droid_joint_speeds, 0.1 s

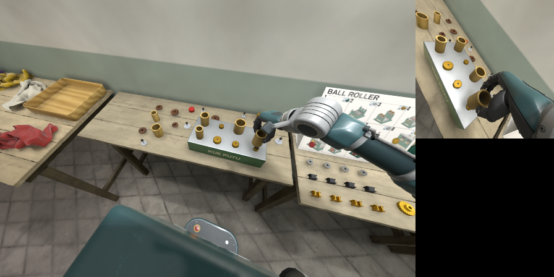R joints 77 51 -79 123 62 -65 38, 487 -53 191, 0 1 -100, 81 59 0, 36, tips 14 20 124, 24 71 126, 6 71 125, -10 41 57, -21 40 52. Torso joints 708. Base. Camera 120 22 619, 53 21 -82, 36 -93 0

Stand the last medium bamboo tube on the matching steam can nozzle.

[0.07, -0.58, 0.03, -0.12, -0.03, -0.21, 0.16, 0.78, 0.000, 0.000, 0.000, 0.000, 0.000, 0.000, 0.000, 0.000, 0.000, 0.000, 0.000, 0.000, 0.000, 0.000, 0.000, 0.000, 0.000, 0.000, 0.00]
